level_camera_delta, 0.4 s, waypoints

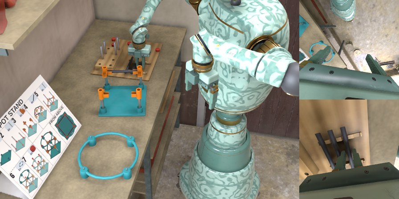R -90 1195 1640, 0 100 0, 97 0 -22, 21. L 141 848 978, 0 100 0, 57 0 -82, 110. Base. Camera 1228, -2 66 75, 100 4 0

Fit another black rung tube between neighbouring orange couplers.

R500508500500500500500 L500500500 B500500500
